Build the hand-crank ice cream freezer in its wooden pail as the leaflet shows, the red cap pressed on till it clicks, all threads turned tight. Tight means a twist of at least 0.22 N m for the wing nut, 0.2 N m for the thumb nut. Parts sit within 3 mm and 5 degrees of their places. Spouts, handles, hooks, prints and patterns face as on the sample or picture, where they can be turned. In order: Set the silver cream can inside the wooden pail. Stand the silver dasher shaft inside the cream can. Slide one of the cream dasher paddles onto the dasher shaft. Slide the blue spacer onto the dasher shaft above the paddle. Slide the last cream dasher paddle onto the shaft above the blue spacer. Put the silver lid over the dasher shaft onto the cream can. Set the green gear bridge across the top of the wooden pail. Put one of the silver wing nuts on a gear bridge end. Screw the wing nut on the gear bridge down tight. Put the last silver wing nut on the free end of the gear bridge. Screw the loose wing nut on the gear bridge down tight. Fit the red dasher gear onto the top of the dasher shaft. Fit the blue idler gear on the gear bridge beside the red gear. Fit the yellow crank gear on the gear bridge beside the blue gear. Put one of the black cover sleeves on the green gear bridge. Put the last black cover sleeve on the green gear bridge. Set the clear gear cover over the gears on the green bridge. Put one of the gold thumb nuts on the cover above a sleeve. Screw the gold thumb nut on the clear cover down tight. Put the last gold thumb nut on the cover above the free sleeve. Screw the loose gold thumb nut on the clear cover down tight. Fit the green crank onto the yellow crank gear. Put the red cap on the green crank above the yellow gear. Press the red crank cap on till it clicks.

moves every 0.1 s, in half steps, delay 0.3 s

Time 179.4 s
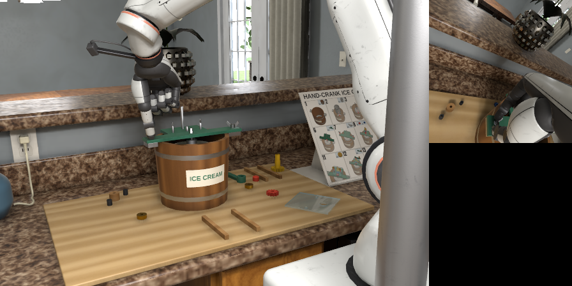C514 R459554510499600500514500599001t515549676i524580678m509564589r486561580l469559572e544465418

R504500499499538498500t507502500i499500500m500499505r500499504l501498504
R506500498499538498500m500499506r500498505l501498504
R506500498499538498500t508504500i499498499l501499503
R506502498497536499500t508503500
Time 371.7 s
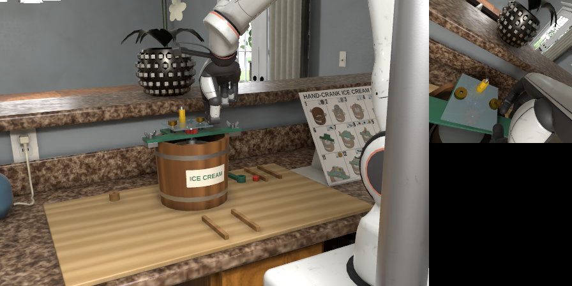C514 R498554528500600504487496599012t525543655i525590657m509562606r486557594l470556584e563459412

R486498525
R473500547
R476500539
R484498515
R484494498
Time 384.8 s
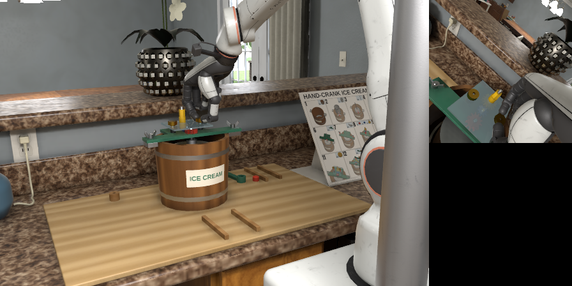C514 R491555534498600503441496581008t525544655i526586656m509562605r486557594l470556584e562461420

R501498497500502500500t502518493i503484492m500500495r500500496l501501496
R503498497500516500500m500500495r500500496l501501496
R503498497500530500500r500500496
R503498497499536498500m500500496r500501496l500501497
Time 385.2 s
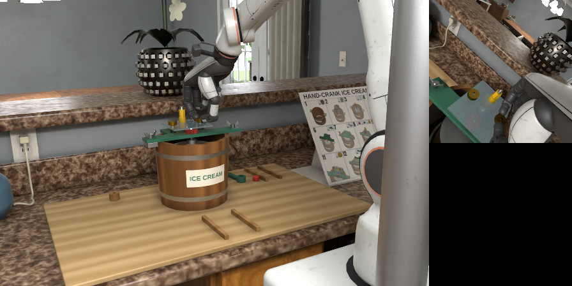C514 R491555534498600503443496582005t525546654i526585656m509562599r486557588l470556579e562461420

R503500497499536498500m500500496r500501496l500501497
R503500497500536500500
R503500497500538500500m500501496r499501496l500501497
R504498499499538498500
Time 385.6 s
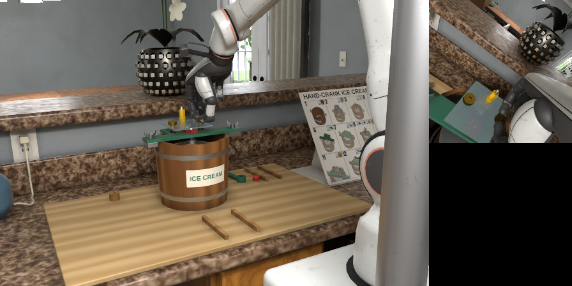C514 R491555534498600504467496594005t524547654i526585656m509562593r486558583l470558575e561461418

R504498499499538498500
R503500497499536498500i503483491m500501498r500502499l500501499
R503500497499536498500
R503500497499536498500
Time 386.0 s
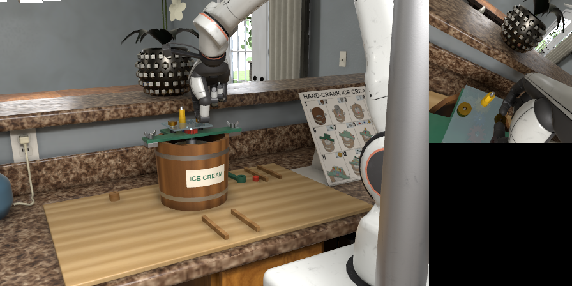C514 R491555534499600504491496600006t523547654i526585656m509563590r486558580l469559573e558461418

R503500497499536498500r499502499
R503500497499538498500
R503500497498536501500
R503500497498526501500
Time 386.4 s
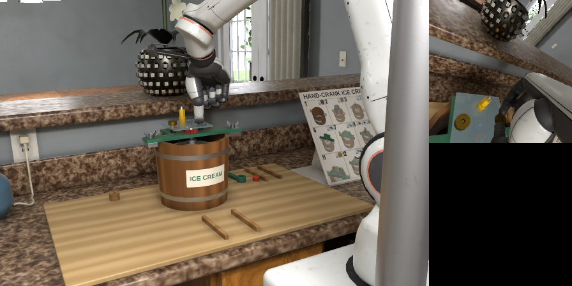C514 R491555533501600504522496597006t522547654i526585656m509564589r486561580l469559572e554463421

R503500497497518499500
R503500497499514498500
R503500497500512500500
R506500498498512501500
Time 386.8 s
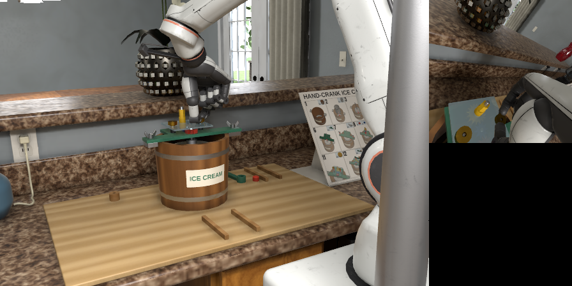C514 R491555533502600504539496592006t521547654i526585656m509564589r485561579l469560572e549465424

R506500498498514501500t507516493
R503500497498524501500
R503500497498530501500
R503500497500520500500
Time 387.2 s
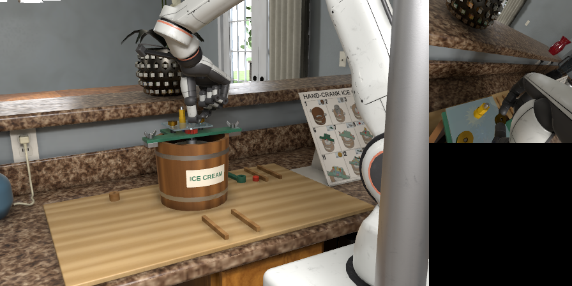C514 R491555533502600504547496588006t521547654i526585656m509564589r485561579l469560572e548466425

R503500497499508498500
hold
hold
Rt505513495i502487494
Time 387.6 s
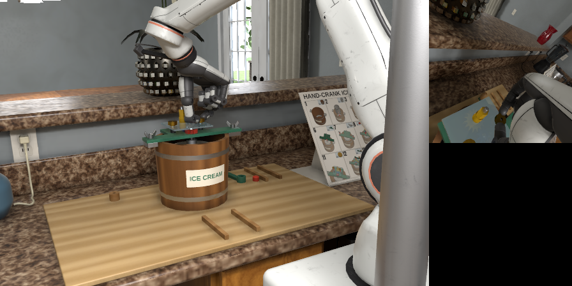C514 R491555533503600504559495581007t522546654i526585656m509564589r485561579l469560572e544468428

Rt502504498i501495498
Rt500499500i500501500
Rt500499500
Rt500498500i499502500
Rt501498500i500502500
Rt501497500i500503500
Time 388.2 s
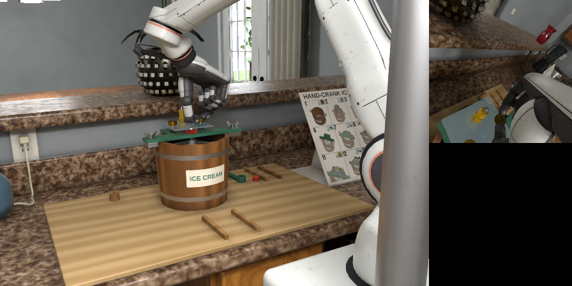C514 R491555533503600503559496581009t521545654i526586656m509564589r485561579l469560572e544468428

hold
Rt500499500m500500501r500500501l500500501
Rt501500500i499501500m500499507r500500504l500500504
Rm500498510r501499505l499499505
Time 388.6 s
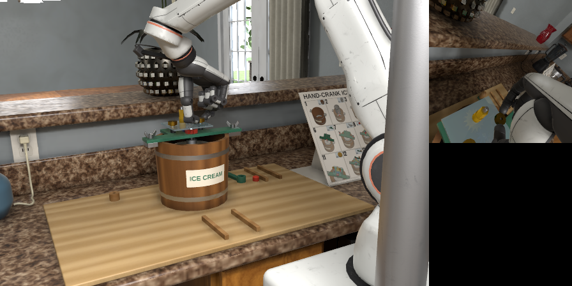C514 R491555533503600503559496581013t522542654i525590657m509564589r485561579l469560572e544468428

R502496499t502501501m500498510r501499505l501497506
Rm499500507r500496506l501499504
R504496499t501500500m499500505r500497505
R504496499r500498506l501498504
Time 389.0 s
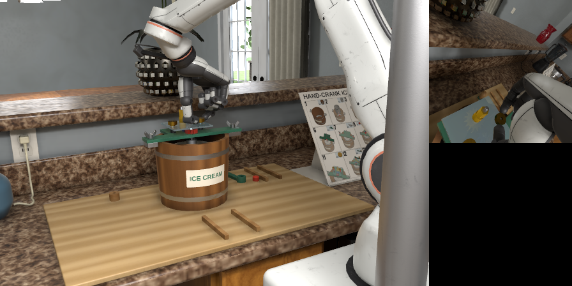C514 R491555533503600503559496581013t523542654i525591657m509561598r486560585l468558577e544468428

Rm500500503r500500503l501498504
Rr500500503l501498504
Rm500501502r500500502
hold
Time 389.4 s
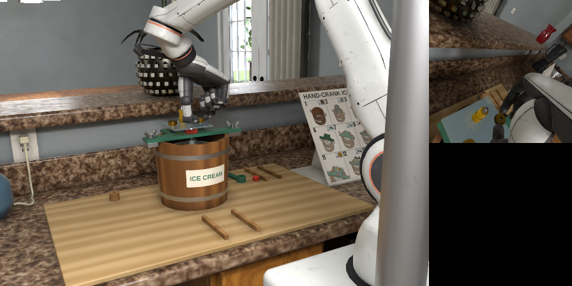C514 R491554533503600503559496581013t524542654i525591657m509561603r486557591l469556582e544468428

R502496499
R502488499
R504476499
R504460499
R502448499
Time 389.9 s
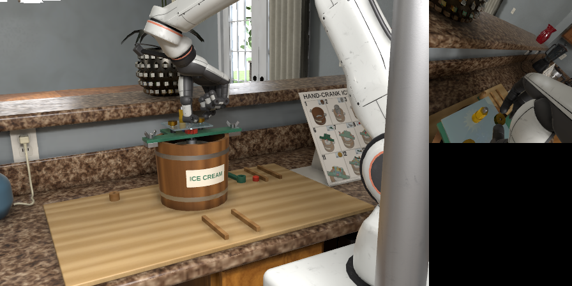C514 R491554533503600503559496581013t524542654i525591657m509562605r486557593l470555584e544468428

R501456497
R501472497
R504486499
hold
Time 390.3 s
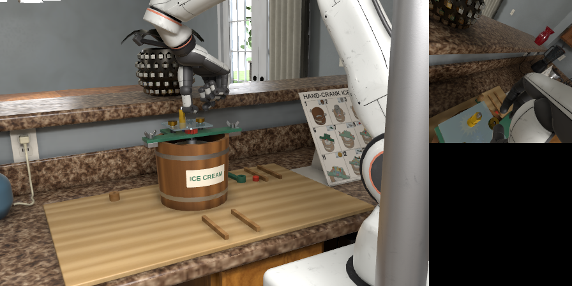C514 R491544533503600503559496581013t524542654i525591657m509562605r486557593l470555584e545467427

hold
hold
Rt501499502i500502503m500500502
Rt501490512i498513514m499501516
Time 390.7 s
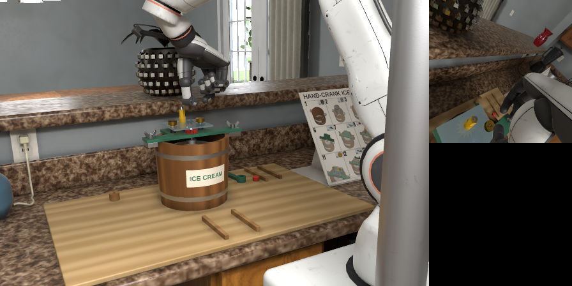C514 R491543533503600503559496581013t524542654i525591657m509562605r486557593l470555584e545467427

Rt500471521i502533521m498513544
Rt501453519i507547516m498553565
Rt500455508i506538505m499582553
Rt497472499i507517499m502571525
Ri504508498
Rt497496499m502512499
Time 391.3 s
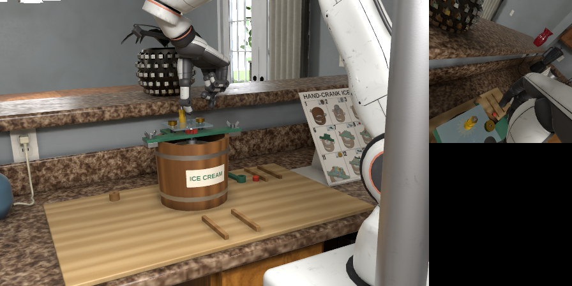C514 R491543533503600503559496581089t525503678i528636679m506593666r486557593l470555584e545467427

hold
R502498499t500507501i501496501m500498500
R503496501498496501500t500514501i501489501m500491500
R506494504498488501500t500516501i500485501m500487500
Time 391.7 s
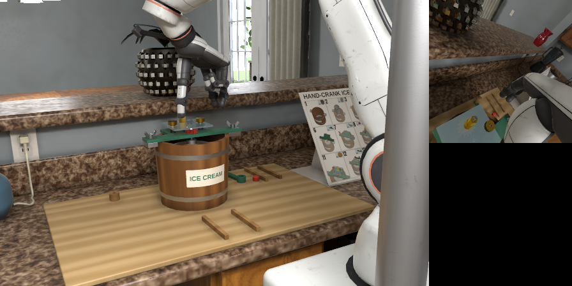C514 R491543533503600503559496581136t521484675i533649677m509649678r486557593l470555584e545467427

R510492509499480498500t500513500i500488500m500487500
R513490512499474496500t500514500i500489500m500487500
R514492514498470494500t500514500i500489500m500488500
R513492517498468494500t500515500i500488500m500488500
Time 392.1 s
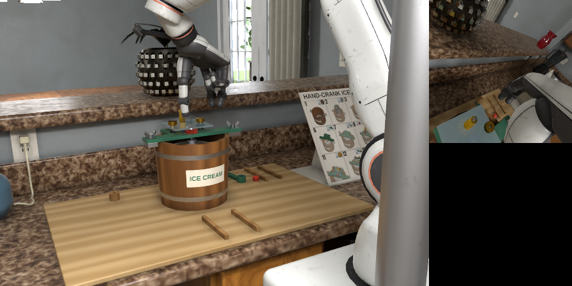C514 R492542534503600502552496586112t521502676i534633678m509636678r486557593l470555584e547466426

R510492515499468496500t500512500i500489500m500488500
R512492515499470496500t500510500i500488500m500488500
R512496515500470496500t500509500i500488500m500488500
R511498517501468497500t500508500i500488500m500488500
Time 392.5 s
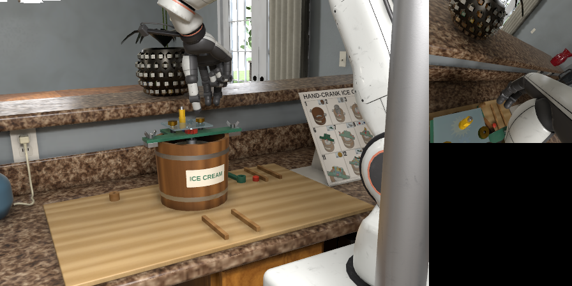C514 R494541538507600501529497596079t521519676i534619678m509620678r486557593l470555584e551465425

R508500516501470497500t500508500i500488500m500488500
R509504518500470496500t500508500i500488500m500488500
R505508519501468497500t500508500i500494500m500495500
R503510520501468497500t500502500i500496500m500495500
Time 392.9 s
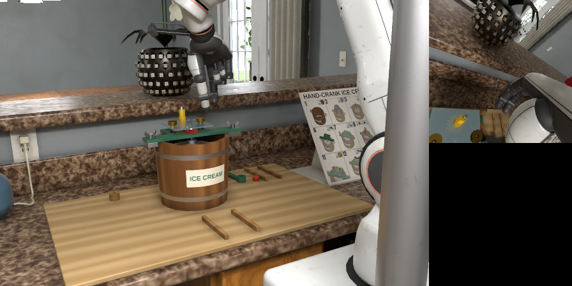C514 R496541542511599503503497600050t521530676i534601678m509603678r486557593l470555584e554464424

R502512521501470497500t500502500m500497500
R500516522502470499500i500498500m500499500
R497520525500468500500t501509499i499495499m500497499r500501498l500501498
R493522526500468500500t500502500i500499500m500499500r500500501l500500501
